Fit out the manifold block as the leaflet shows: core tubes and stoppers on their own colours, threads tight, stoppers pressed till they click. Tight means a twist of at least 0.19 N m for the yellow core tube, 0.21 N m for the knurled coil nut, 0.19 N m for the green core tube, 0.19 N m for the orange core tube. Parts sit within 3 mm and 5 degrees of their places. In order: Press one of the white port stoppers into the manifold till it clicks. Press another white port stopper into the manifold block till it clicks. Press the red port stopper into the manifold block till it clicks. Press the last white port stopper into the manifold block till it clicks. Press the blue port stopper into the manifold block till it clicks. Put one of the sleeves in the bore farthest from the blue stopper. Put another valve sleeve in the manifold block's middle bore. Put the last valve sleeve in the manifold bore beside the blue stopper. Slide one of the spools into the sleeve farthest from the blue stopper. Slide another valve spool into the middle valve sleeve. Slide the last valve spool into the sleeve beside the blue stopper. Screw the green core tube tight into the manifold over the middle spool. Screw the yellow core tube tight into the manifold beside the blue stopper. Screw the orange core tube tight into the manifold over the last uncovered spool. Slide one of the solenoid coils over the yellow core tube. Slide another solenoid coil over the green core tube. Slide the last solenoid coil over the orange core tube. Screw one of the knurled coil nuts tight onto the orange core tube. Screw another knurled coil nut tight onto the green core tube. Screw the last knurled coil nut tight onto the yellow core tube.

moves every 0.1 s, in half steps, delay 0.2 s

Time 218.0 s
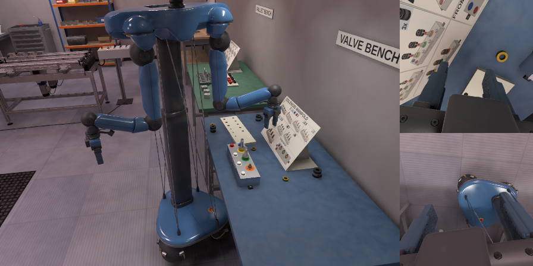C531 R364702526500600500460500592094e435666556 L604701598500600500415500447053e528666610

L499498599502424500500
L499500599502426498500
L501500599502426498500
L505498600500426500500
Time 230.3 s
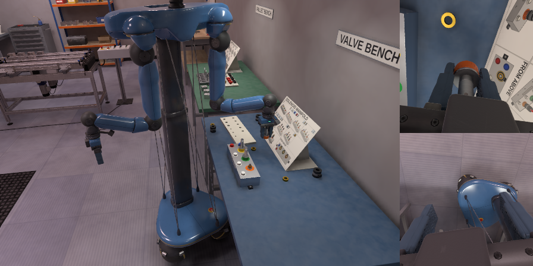C531 R364702526500600500460500592094e435666556 L592707574500600501598500518035e524666611

L456506408
L449506409
L447506410
L445506412
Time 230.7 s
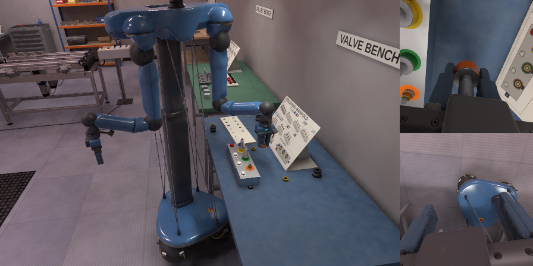C531 R364702526500600500460500592094e435666556 L584709553500600501598499518035e528666608

L442504416498498502500
L443504424
L450506433
L464506451
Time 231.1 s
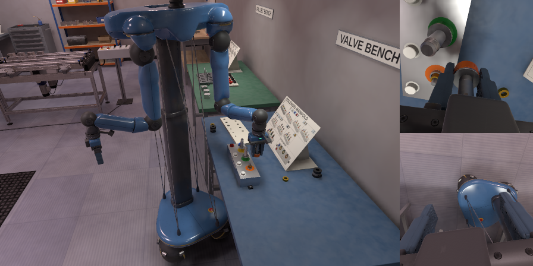C531 R364702526500600500460500592094e435666556 L571711535500600500598500518035e531666602

L478504469
L490502485
L497500496
L500498500
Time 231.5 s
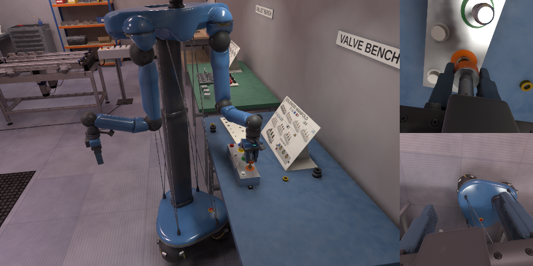C531 R364702526500600500460500592094e435666556 L563712524500600500598500519035e532665597

hold
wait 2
L500502500
L500508500
L500514500
